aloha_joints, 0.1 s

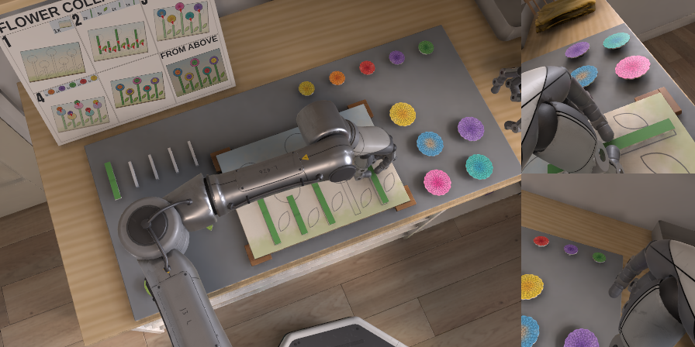R joints 61 99 -53 107 -84 53 -142, 568 -369 159, 2 28 -96, 100 -9 0, 40, tips 13 12 129, 16 89 130, 7 47 80, -11 44 72. L joints 80 34 -69 105 97 -54 9, 533 -118 39, -28 -5 -96, -18 98 0, 0, tips 18 -38 123, 19 -61 124, 7 -47 75, -11 -45 67. Torso joints 574. Base. Camera 250 194 1089, 31 -7 -95, -24 -97 0
[1.398, 0.586, -1.205, 1.829, 1.701, -0.945, 0.150, 0.00, 0.018, -0.038, 0.123, 0.019, -0.061, 0.124, 0.007, -0.047, 0.075, -0.011, -0.045, 0.067, 1.065, 1.732, -0.923, 1.870, -1.458, 0.919, -2.473, 0.38, 0.013, 0.012, 0.129, 0.016, 0.089, 0.130, 0.007, 0.047, 0.080, -0.011, 0.044, 0.072, 0.574, 0.000, 0.000, 0.000]

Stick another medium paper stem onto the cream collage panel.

[1.387, 0.584, -1.213, 1.830, 1.685, -0.933, 0.150, 0.00, 0.018, -0.041, 0.122, 0.019, -0.057, 0.123, 0.007, -0.047, 0.074, -0.011, -0.044, 0.066, 1.065, 1.733, -0.924, 1.870, -1.457, 0.918, -2.474, 0.39, 0.013, 0.012, 0.129, 0.016, 0.089, 0.130, 0.007, 0.047, 0.081, -0.011, 0.044, 0.072, 0.574, 0.000, 0.000, 0.000]
